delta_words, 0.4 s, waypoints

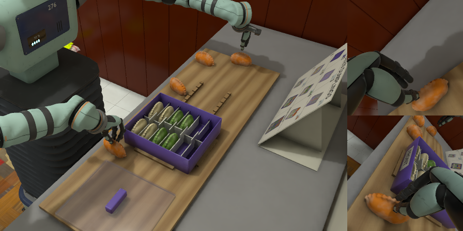R -172 769 716, 0 100 0, 70 0 71, 2, tips 12 31 105, 18 44 106, 3 47 106. L 283 740 1197, 0 100 0, -43 0 -90, 14, tips 13 -26 105, 18 -53 106, 4 -53 106. Base. Camera 842, 1 68 73, 100 -1 0

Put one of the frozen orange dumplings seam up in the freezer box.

R right 14 up 59 near 1 cw 5 tipright 1 close 2t501506498i500499498m500499500 L right 0 open 1t500500500i500500500m500499500 B501499499
